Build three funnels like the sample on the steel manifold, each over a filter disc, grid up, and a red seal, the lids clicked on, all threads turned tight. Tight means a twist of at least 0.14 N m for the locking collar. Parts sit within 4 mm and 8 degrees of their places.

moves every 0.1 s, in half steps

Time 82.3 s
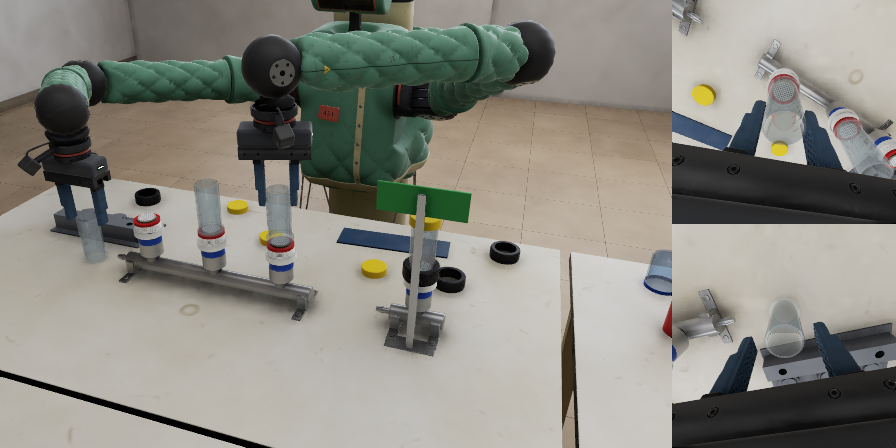C528 R386631497500600500405500532062e346594617 L482603462500600500400500498039e591554527

R503522501 L503512501
R503512501 L503506501
hold
hold
hold
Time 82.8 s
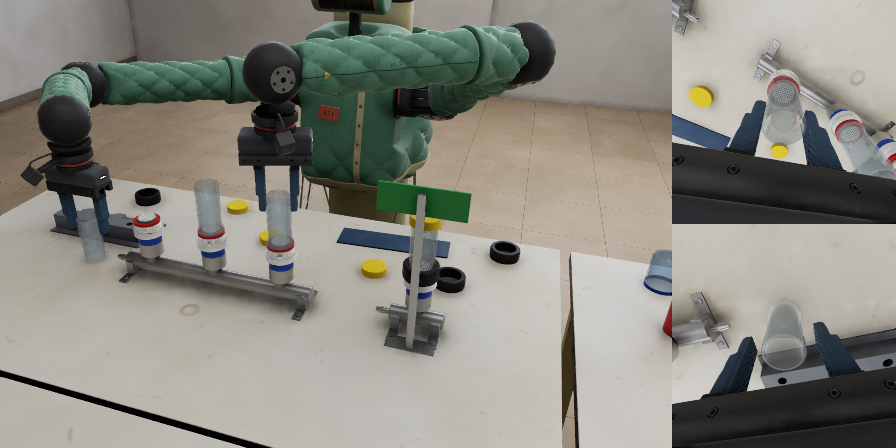C528 R386635497500600500405501532062e346594617 L482605462500600500400500498039e592554527

R503496501501500502466 L504502501500500500523
hold
hold
hold
hold
hold
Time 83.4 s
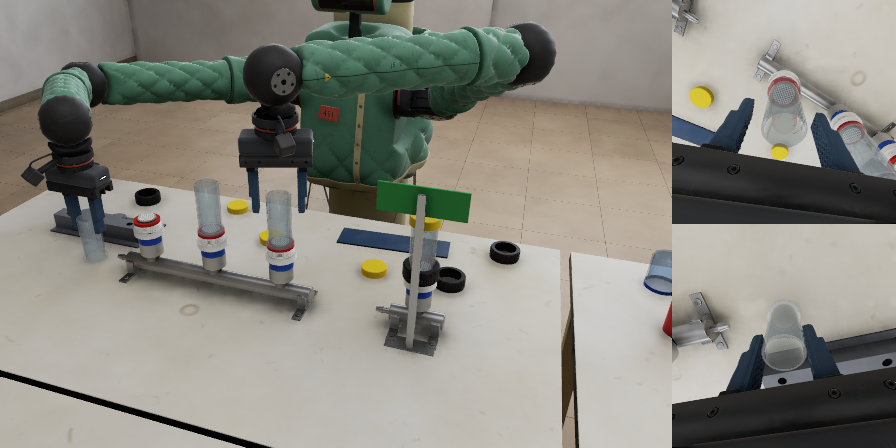C528 R386635497500600500405500532039e346594617 L482606462500600500400500498062e592554527

R503486501 L503490501
R503466501 L503482501
R510436499 L503468501
R523408492 L503456503
R543396483 L517446507500504500500
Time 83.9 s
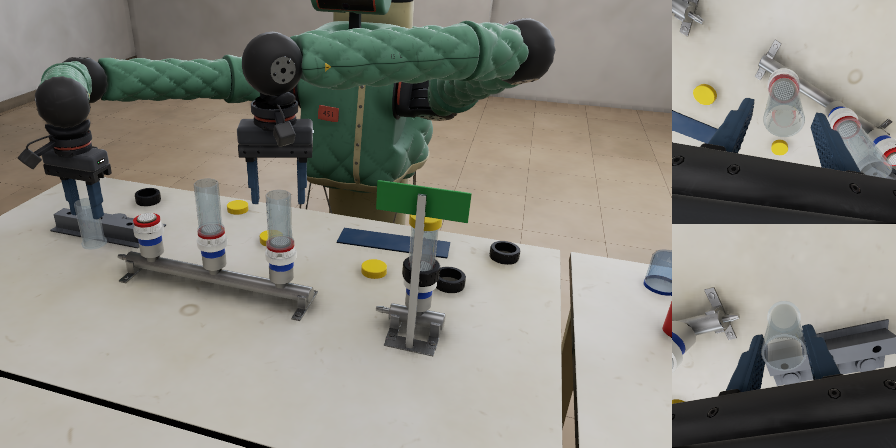C528 R387624497500600500405500532039e348590615 L482600462500600500400500498062e591553528

R567394473 L544440511500514500500e515488508
R583400466 L580456513500526500513e552496510
R595404462 L610492520500538500500e587520509
R595422462 L626528523500544500500e606540509
R593444462e571456440 L626552523500546500500e607550510
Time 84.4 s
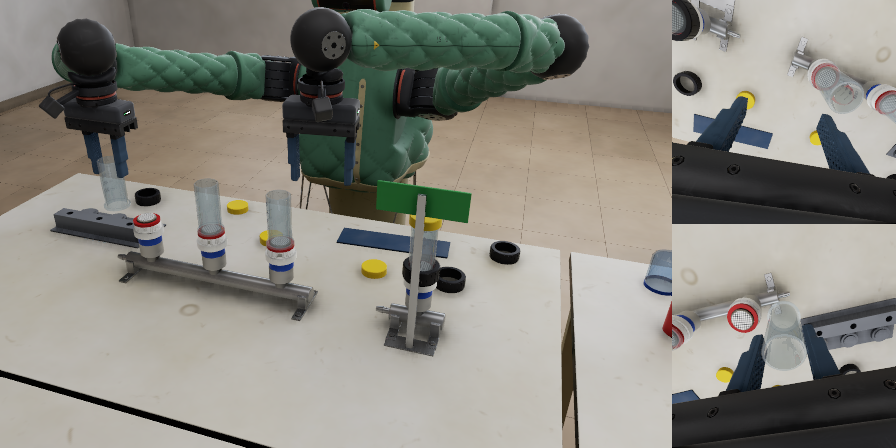C528 R405602489500600500405500532039e361577601 L499594465500600500402500519075e611553532

R576466468e562454454 L620566525502544499500e604554514
R556476477e549466464 L616572524502542499500e601560517
R532486489 L611572524500540500500e593560519
L605574524500540500500e588562523
L603582524499538498500e582562525
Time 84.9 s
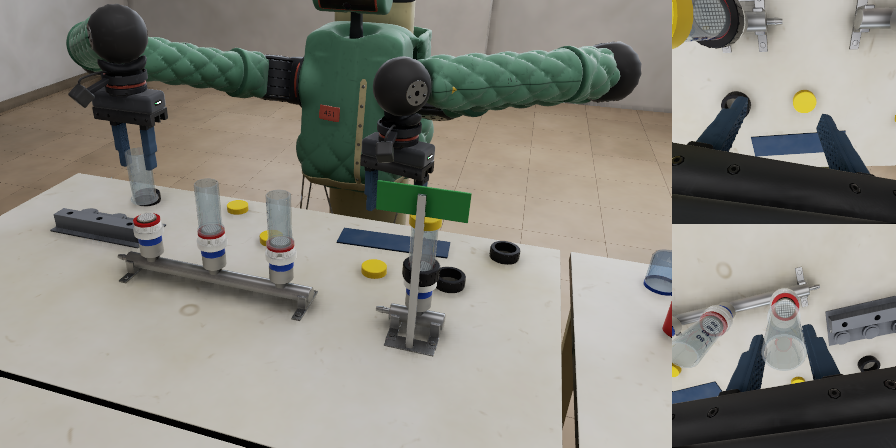C528 R420595482499600500405499532039e370569595 L532614471499600500418500557075e640566539

L600586521501536497500e577562527
R499498503 L595586519502534499500e571558529
L582576517500530500500
L564560514500524500500
L544540512500516500500
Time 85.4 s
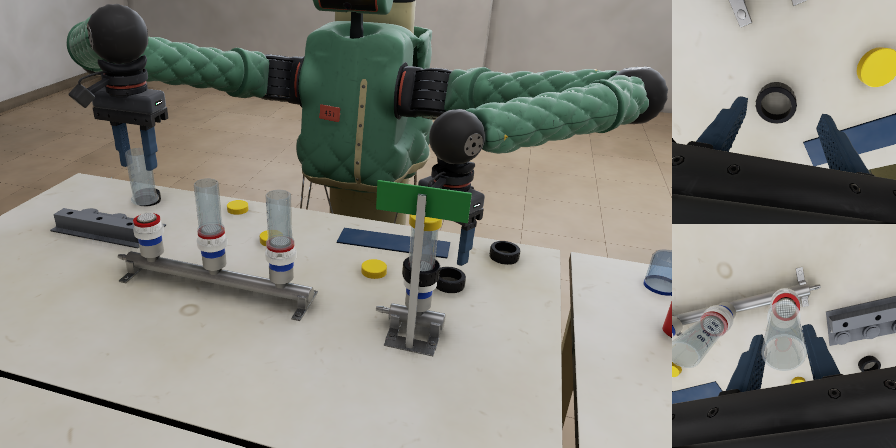C528 R421595482500600500405499532039e370569595 L555634475499600500437500578075e659580548

L524524509500510500500
L510506505
L501498502
hold
hold
hold
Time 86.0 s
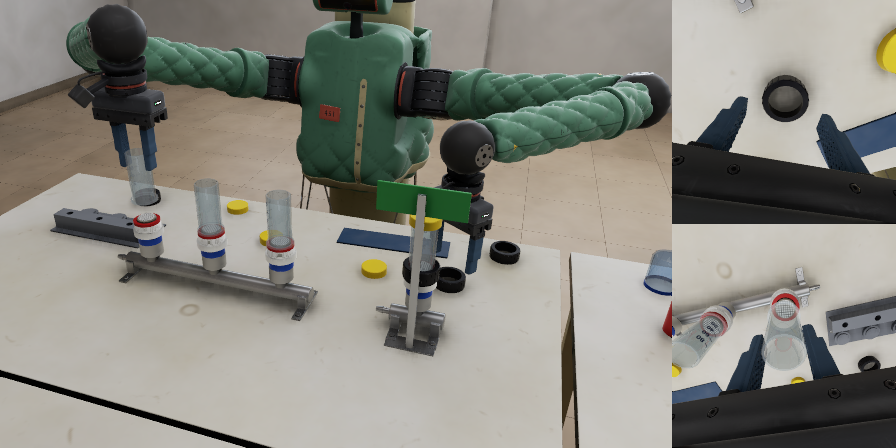C528 R420595482500600500405500532039e370569595 L558638476499600500440500580075e662582550

hold
R496496506 L497494503
L495494504
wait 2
L499496503
hold
